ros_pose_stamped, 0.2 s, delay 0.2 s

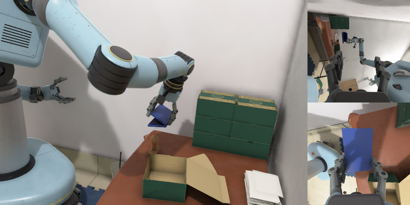R 413 -405 142, 1 34 -94, 41 -86 -31, 67. L 302 61 147, 33 -90 30, -11 28 95, 84. Camera -276 -1034 547, 67 65 -35, 71 -70 6
right_pose: {position: {x: 0.4134, y: -0.4046, z: 0.1422}, orientation: {x: -0.963, y: -0.205, z: -0.042, w: 0.170}}
right_gripper: {position: 0.0670}
left_pose: {position: {x: 0.3015, y: 0.0609, z: 0.1473}, orientation: {x: 0.583, y: 0.102, z: 0.143, w: 0.793}}
left_gripper: {position: 0.0837}

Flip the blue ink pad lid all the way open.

right_pose: {position: {x: 0.4428, y: -0.4784, z: 0.0998}, orientation: {x: -0.968, y: -0.235, z: -0.068, w: 0.055}}
right_gripper: {position: 0.0498}
left_pose: {position: {x: 0.3017, y: 0.0608, z: 0.1474}, orientation: {x: 0.583, y: 0.102, z: 0.143, w: 0.793}}
